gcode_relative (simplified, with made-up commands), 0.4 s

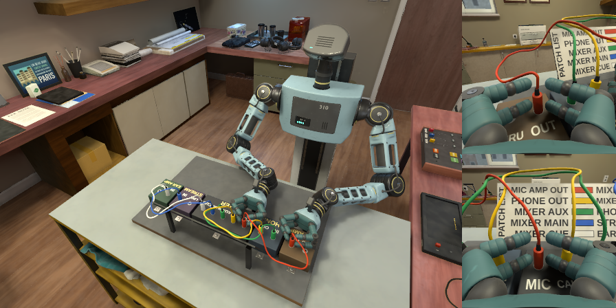R 665 -72 96, 100 0 -3, 0 -100 1, 18, tips 19 -18 109, 19 16 108, -19 17 108, -19 -17 109. L 662 85 95, 97 -26 -3, -26 -96 -7, 16, tips 19 15 109, 19 -17 108, -19 -17 109, -19 17 109. Base. Camera 1128 170 777, -69 -40 -61, -48 88 -4

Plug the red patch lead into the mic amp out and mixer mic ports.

T1 G91 G1 X-29.0 Y-0.8 Z8.3 A-0.1 B0.7 C0.0 S22.1
T1 M100 (thumb) 0.0 1.1 0.0
T1 M100 (index) 0.0 -1.4 -0.1
T2 G91 G1 X-27.8 Y7.2 Z8.4 A-0.1 B0.9 C0.0 S22.7
T2 M100 (thumb) 0.0 0.0 0.2
T2 M100 (ring) 0.0 -0.9 -0.2
